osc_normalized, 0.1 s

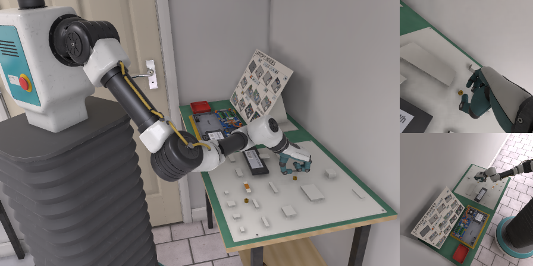R 393 -567 25, 4 -5 -100, 70 -71 6, 8, tips 17 30 107, 18 63 108, 6 43 74, -10 40 66, -21 39 60. Base. Camera -471 -836 642, 71 53 -46, 57 -82 -7

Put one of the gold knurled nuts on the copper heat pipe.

[0.004, -0.004, -0.033, -0.005, -0.004, 0.007, 0.82, 0.000, 0.000, 0.000, 0.000, 0.000, 0.000, 0.000, 0.000, 0.000, 0.000, 0.000, 0.000, 0.000, 0.000, 0.000, 0.000, 0.000, 0.000]
